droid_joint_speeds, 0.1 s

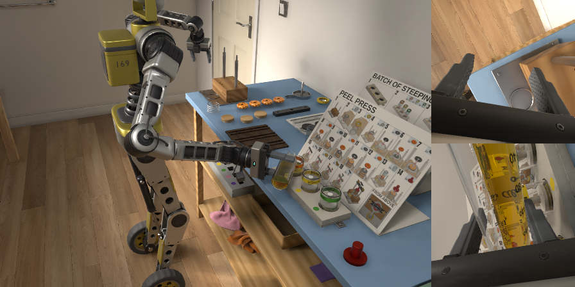R joints -41 38 15 109 -65 -49 -156, 331 -566 96, 70 -71 -1, 2 3 -100, 51. L joints 94 78 -99 128 -117 90 -77, 384 366 170, 26 32 -91, 78 -62 0, 72. Torso joints 470. Base. Camera -234 -1356 716, 33 81 -49, 93 -37 0

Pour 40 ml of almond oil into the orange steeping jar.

[0.00, -0.14, 0.08, 0.02, 0.01, 0.15, 0.57, 0.64, 0.00, 0.01, 0.00, 0.00, 0.00, 0.00, 0.00, 0.34, 0.000, 0.000, 0.000, 0.00]
